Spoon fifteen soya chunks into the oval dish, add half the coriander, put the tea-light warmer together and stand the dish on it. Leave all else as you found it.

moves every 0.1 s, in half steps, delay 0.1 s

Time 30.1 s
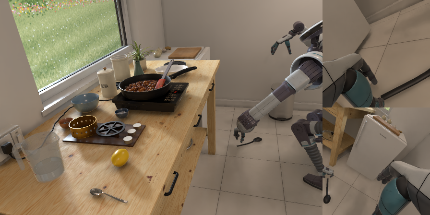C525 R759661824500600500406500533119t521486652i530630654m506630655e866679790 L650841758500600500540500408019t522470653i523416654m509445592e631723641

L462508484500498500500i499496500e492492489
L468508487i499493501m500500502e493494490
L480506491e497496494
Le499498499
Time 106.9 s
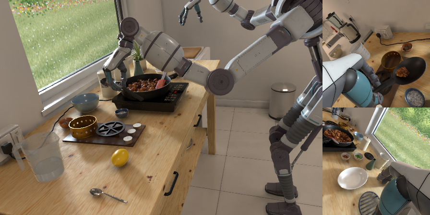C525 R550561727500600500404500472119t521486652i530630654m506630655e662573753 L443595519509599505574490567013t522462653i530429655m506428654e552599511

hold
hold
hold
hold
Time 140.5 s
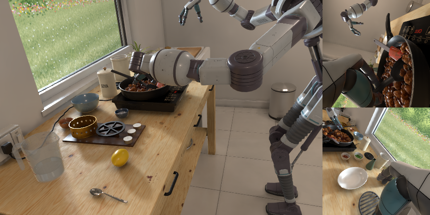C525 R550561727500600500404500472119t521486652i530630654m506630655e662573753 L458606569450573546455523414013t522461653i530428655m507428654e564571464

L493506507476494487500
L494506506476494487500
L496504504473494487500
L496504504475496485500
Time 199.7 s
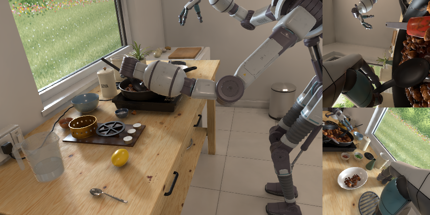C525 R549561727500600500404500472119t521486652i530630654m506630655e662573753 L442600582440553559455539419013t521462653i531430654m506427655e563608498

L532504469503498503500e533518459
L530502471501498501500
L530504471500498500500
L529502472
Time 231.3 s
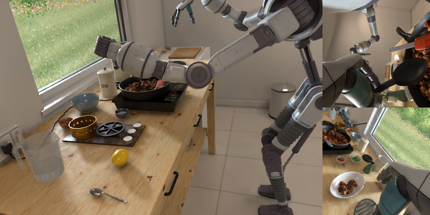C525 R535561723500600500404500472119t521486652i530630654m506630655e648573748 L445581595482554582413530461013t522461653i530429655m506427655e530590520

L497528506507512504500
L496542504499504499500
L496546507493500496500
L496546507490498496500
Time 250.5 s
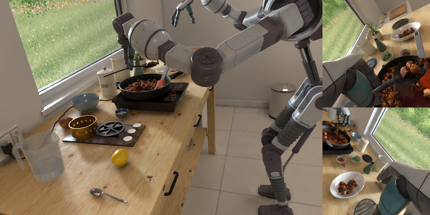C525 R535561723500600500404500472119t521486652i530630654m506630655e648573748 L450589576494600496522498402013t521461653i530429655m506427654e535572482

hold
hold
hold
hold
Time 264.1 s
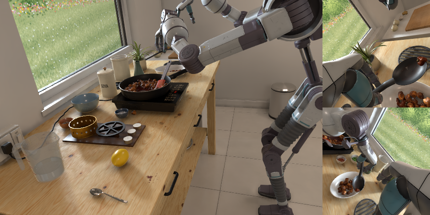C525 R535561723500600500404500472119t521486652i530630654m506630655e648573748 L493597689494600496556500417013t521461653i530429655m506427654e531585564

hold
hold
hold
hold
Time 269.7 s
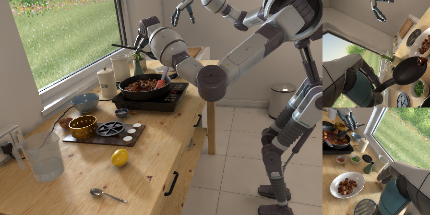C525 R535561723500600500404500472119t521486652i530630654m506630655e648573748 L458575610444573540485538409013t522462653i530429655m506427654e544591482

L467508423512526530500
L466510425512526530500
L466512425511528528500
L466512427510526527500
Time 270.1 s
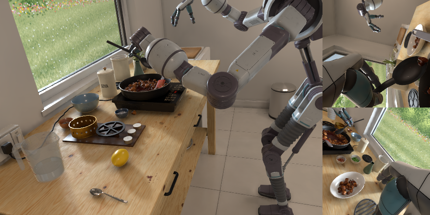C525 R535561723500600500404500472119t521486652i530630654m506630655e648573748 L451576594439556556460540417013t522462653i530429655m506427654e551598478

L470522437508524526500e508524511
L475536452505518520500e507520513
L485548473503510509500e507518513
L493554496499504499500e507516510
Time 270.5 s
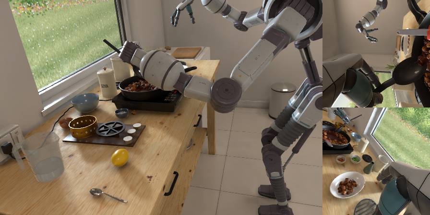C525 R535561723500600500404500472119t521486652i530630654m506630655e648573748 L445581582440542569442536427013t522462653i530429655m506427654e553603480

L496556507496500493500
L494548506496498490500
L491544503496498490500
L493544501496500490500
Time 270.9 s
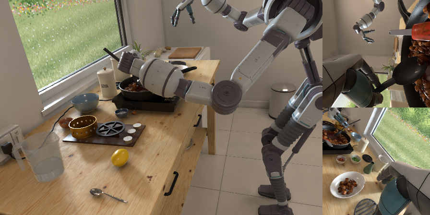C525 R535561723500600500404500472119t521486652i530630654m506630655e648573748 L444591583443546568443538427013t522462653i530429655m506427654e553605482

L497540497497500491500
L504532493499498496500
L514522483501496501500
L524510473504496504500e534514467
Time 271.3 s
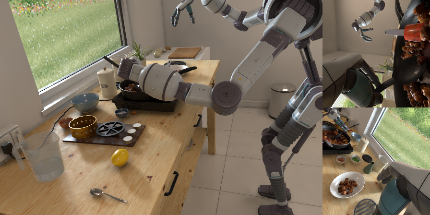C525 R535561723500600500404500472119t521486652i530630654m506630655e648573748 L444600582444549567446539426013t522462653i530429655m506427654e555608481

L529502466504496504500
L527502465501496504500
L527504468t502483495
L526504466500498500500
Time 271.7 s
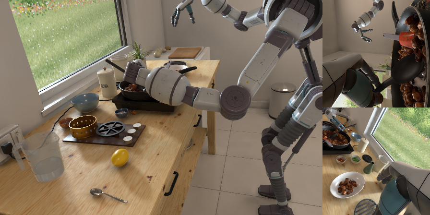C525 R535560723500600500404500472119t521486652i530630654m506630655e648573748 L449600575441546566447539425013t522462653i530429655m506428654e563609474

L526504466499498499500
L526504466497498500500
L527504468497498500500
L526504469497498497500e526488464
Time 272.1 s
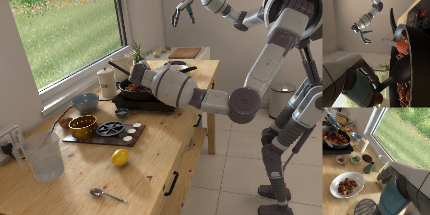C525 R535561723500600500404500472119t521486652i530630654m506630655e648573748 L455601568440547564448538423013t522461653i530429655m506427654e569609466

L514506480493498496500
L503506492487496493500
L496510501483494488500
L491508506482492487500
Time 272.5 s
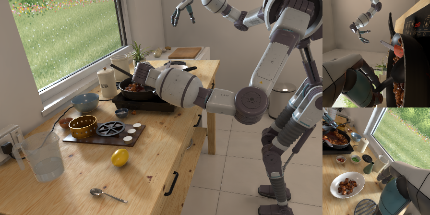C525 R535561723500600500404500472119t521486652i530630654m506630655e648573748 L457603564440554559452535420013t522461653i530429655m506427654e570604461

L491512506480492486500
L491510506480494486500
L491510506480494486500
L493510507480494486500
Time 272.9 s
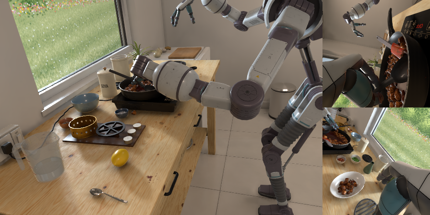C525 R535561723500600500404500472119t521486652i530630654m506630655e648573748 L456606565444568548460528413013t522461653i530429655m506428654e564597461

L493508507478494486500
L494506506475494485500
L494504506475494485500
L494506506478494486500
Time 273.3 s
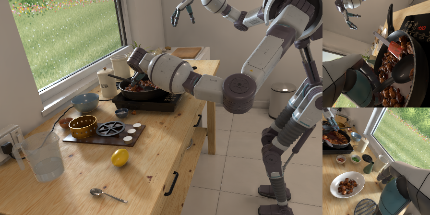C525 R535561723500600500404500472119t521486652i530630654m506630655e648573748 L454608566450580533466517407013t522461653i530429655m506428654e557591463

L494506506478494486500
L494504506476494484500
L491494508478496483500
L487484513479498481500
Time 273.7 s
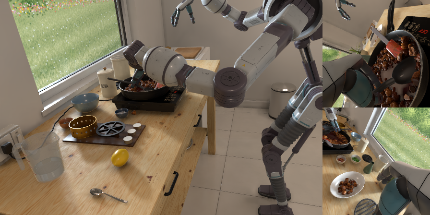C525 R535561723500600500404500472119t521486652i530630654m506630655e648573748 L453610566458589517472505404013t522461653i530429655m506428654e550586469

L483476517482498479500
L481474518483498477500
L478470521488500476500
L477468522493500476500e450464563
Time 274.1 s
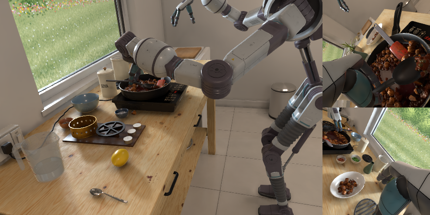C525 R535561723500600500404500472119t521486652i530630654m506630655e648573748 L450605569472596505473498404013t522461653i530429655m506427654e539580481

L480466522496496476500
L484468518497492480500
L493472515499484487500
L500476508502476493500
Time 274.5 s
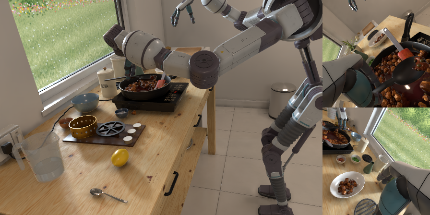C525 R535561723500600500404500472119t521486652i530630654m506630655e648573748 L447599573488599503476500403013t522461653i530429655m506427654e532575490

L507478504503470497500
L510478502506466500500
L508478503506466500500
L508478503506466500500
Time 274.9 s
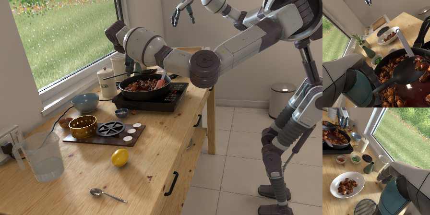C525 R535561723500600500404500472119t521486652i530630654m506630655e648573748 L449594574490599502498502400013t522461653i530429655m506427654e535576484

L510480504504468501500
L508480503504468501500
L506482503506474500500
L506486503504480499500
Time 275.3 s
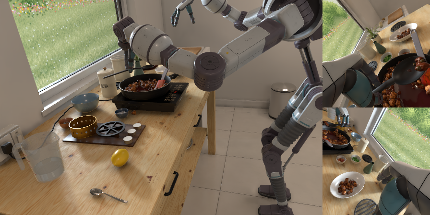C525 R535561723500600500404500472119t521486652i530630654m506630655e648573748 L450590575489599503521505402013t522461653i530429655m506427654e538576479

hold
L501498501501496501500
hold
hold
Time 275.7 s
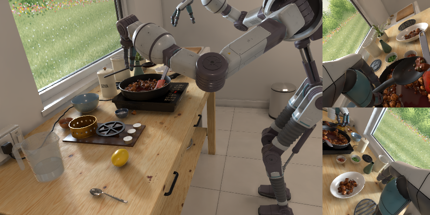C525 R535561723500600500404500472119t521486652i530630654m506630655e648573748 L451589576489599503528506404013t522461653i530429655m506427654e539576478

hold
hold
hold
hold
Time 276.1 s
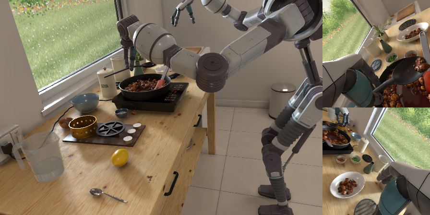C525 R535561723500600500404500472119t521486652i530630654m506630655e648573748 L451589575489599504528507404013t522461653i530429655m506427654e539576478

hold
hold
hold
hold
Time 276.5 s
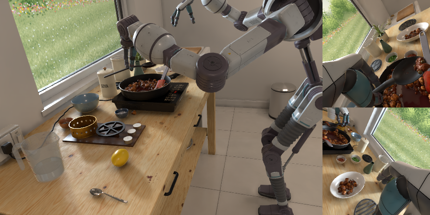C525 R535561723500600500404500472119t521486652i530630654m506630655e648573748 L451589576489599504528507404013t522461653i530429655m506427654e539576478

hold
hold
hold
hold
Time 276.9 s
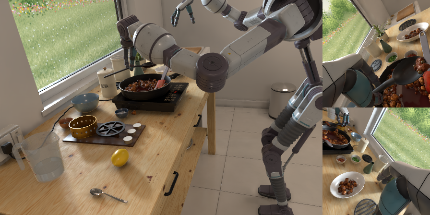C525 R535561723500600500404500472119t521486652i530630654m506630655e648573748 L451589576489599504528507404013t522461653i530429655m506427654e539576478

hold
hold
hold
hold
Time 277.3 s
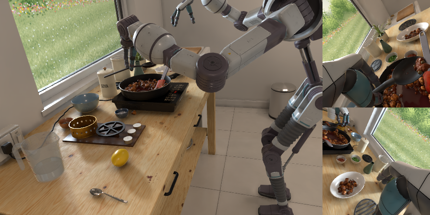C525 R535561723500600500404500472119t521486652i530630654m506630655e648573748 L451589576489599504528507404013t522461653i530429655m506427654e539576478

hold
hold
L499500504500508503500
L496500513501518507500
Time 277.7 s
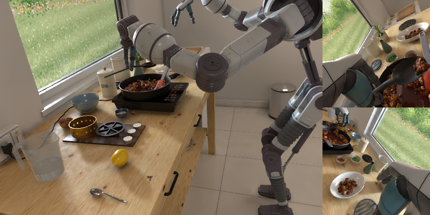C525 R535561723500600500404500472119t521486652i530630654m506630655e648573748 L451589576488599504528507404013t522461653i530429655m506427654e539576478

L493500518503528511500e491500514
L491500522504532513500
L490500524505534514500
L491502525505536514500
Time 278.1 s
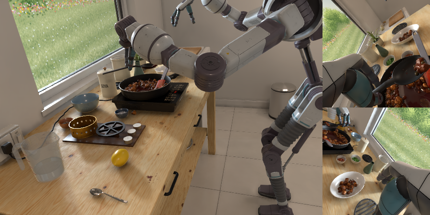C525 R535561723500600500404500472119t521486652i530630654m506630655e648573748 L449589580481598509507510401013t522461653i530429655m506427654e537577482

L491500525505538514500
L490500524507538516500
L488500525505536517500
L490502524504536516500
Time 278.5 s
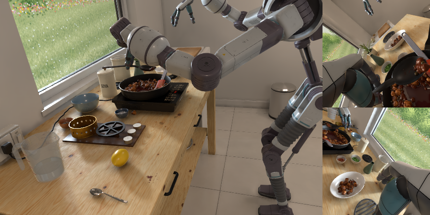C525 R535561723500600500404500472119t521486652i530630654m506630655e648573748 L446589585474595520478514403013t522461653i530429655m506427654e534579489

L491498522508534514500
L493496518513532513500
L494496514517532512500
L496494513521530513500
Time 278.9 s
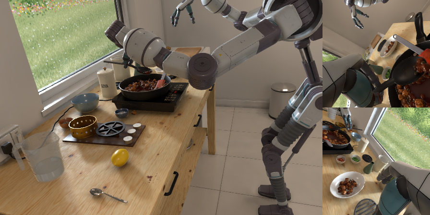C525 R535561723500600500404500472119t521486652i530630654m506630655e648573748 L444588590471590533454517413013t522461653i530429655m506427654e532580496

L497496511524528510500
L497494508527528510500
L497494508527528510500
L494496508525528509500
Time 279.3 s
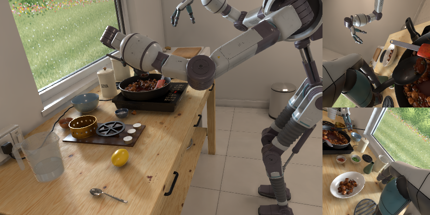C525 R535561723500600500404500472119t521486652i530630654m506630655e648573748 L444586593473579555435527429013t522461653i530429655m506427654e531584501

L494494511525528509500e488496537
L494494511527528510500
L496494510527528510500
L496494510525528509500
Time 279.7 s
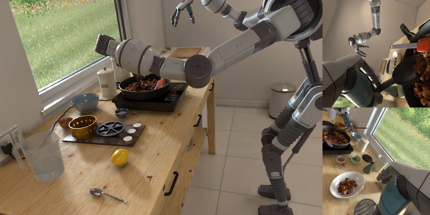C525 R535561723500600500404500472119t521486652i530630654m506630655e648573748 L443585596481564574420534450013t522461653i530429655m506427654e529583510

L496494513524528510500
L494496514524528510500
L494502511522524509500
L496510510517520506500
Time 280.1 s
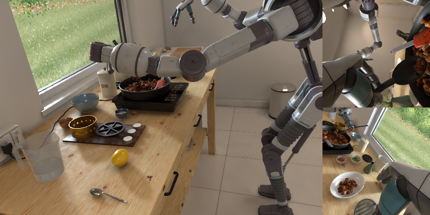C525 R535561723500600500404500472119t521486652i530630654m506630655e648573748 L443583599493548587410535474013t522461653i530429655m506427654e525577522

L497528508
L498538507496504499500
L497546506490500496500
L496542507489498494500
